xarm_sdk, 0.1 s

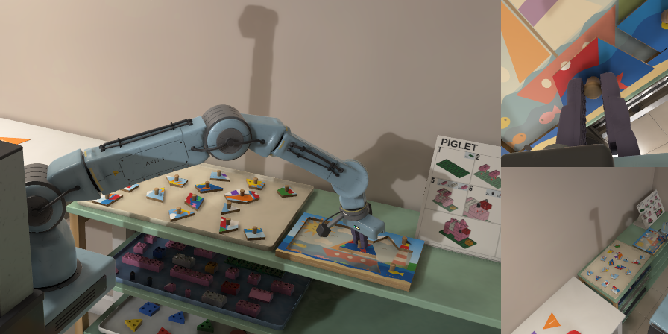R 525 -586 78, 29 -17 -94, -49 -87 0, 13. Base. Camera -911 -811 859, 86 31 -39, 37 -93 7
arm.set_servo_cartesian([525.2, -586.2, 78.5, 179.9, -19.7, -29.3])
arm.set_gripper_position(156)
base.move(0.0, 0.0, 0.0)

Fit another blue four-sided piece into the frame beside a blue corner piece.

arm.set_servo_cartesian([519.1, -597.4, 73.4, 179.9, -19.7, -30.0])
arm.set_gripper_position(111)
base.move(0.0, -0.2, 0.0)
